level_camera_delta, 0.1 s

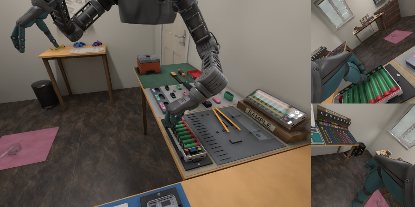R -456 119 611, 0 100 0, -69 0 -73, 96, tips 15 -12 123, 21 106 124, 4 106 125, -13 107 122. L 68 384 455, -12 99 -1, 96 12 26, 0, tips 15 -43 124, 23 -54 125, 6 -54 125, -10 -42 56. Base. Camera 431, 0 53 85, 100 0 0

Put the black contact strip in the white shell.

R500500500 L499503500500500500500t509451463i494527484m498527482r500499500 B500500500
